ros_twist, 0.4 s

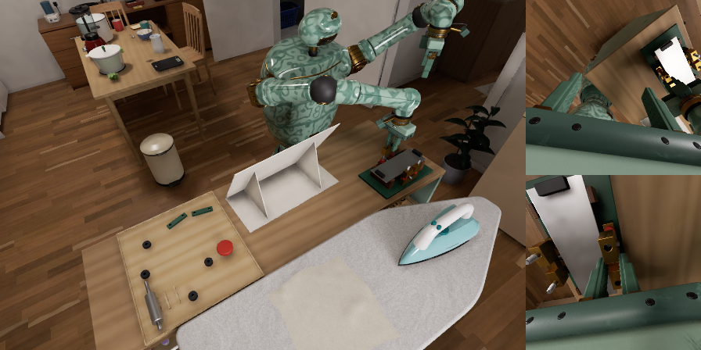R 511 98 112, -1 1 -100, -100 -2 1, 18. L 412 300 332, -1 0 -100, 64 -77 0, 88. Base. Camera 1045 -732 889, -63 31 -72, 50 87 -6

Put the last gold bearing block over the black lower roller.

right_twist: {linear: {x: -0.002, y: 0.001, z: -0.049}, angular: {x: 0.00, y: 0.00, z: 0.00}}
right_gripper: {position: 0.000}
left_twist: {linear: {x: 0.000, y: 0.000, z: 0.000}, angular: {x: 0.00, y: 0.00, z: 0.00}}
left_gripper: {position: 0.088}
cmd_vel: {linear: {x: 0.000, y: 0.000}, angular: {z: 0.000}}
